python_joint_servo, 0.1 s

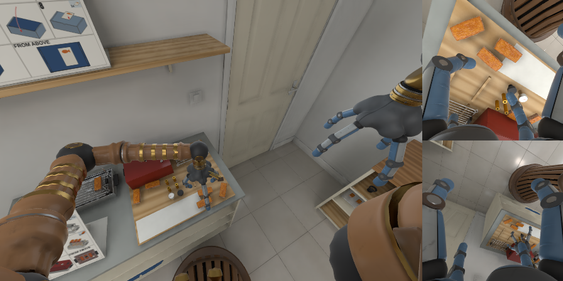R joints 104 95 -64 136 112 -104 -54, 355 -482 529, 0 0 -100, 0 100 0, 195, tips 0 -110 179, 109 0 179, 0 109 179, -109 0 179. L joints 28 69 -107 114 64 -84 100, 497 -7 127, -1 1 -100, -99 -15 1, 195, tips 0 142 158, 59 0 179, 0 -139 161, -60 0 179. Torso joints 525. Base. Camera 113 -14 907, 66 -8 -75, -12 -99 0
right.servo_j([1.821, 1.659, -1.116, 2.380, 1.963, -1.810, -0.945])
right.gripper.move(0.195)
right.move_thumb(0.000, -0.110, 0.179)
right.move_index(0.109, 0.000, 0.179)
right.move_middle(0.000, 0.109, 0.179)
right.move_ring(-0.109, 0.000, 0.179)
left.servo_j([0.492, 1.213, -1.873, 1.998, 1.122, -1.468, 1.738])
left.gripper.move(0.195)
left.move_thumb(0.000, 0.142, 0.158)
left.move_index(0.059, 0.000, 0.179)
left.move_middle(0.000, -0.139, 0.161)
left.move_ring(-0.060, 0.000, 0.179)
torso.move(0.525)
base.move(0.000, 0.000, 0.000)

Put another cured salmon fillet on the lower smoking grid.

right.servo_j([1.821, 1.659, -1.115, 2.381, 1.965, -1.809, -0.943])
left.servo_j([0.464, 1.163, -1.907, 1.942, 1.063, -1.430, 1.765])
left.move_middle(0.000, -0.140, 0.160)
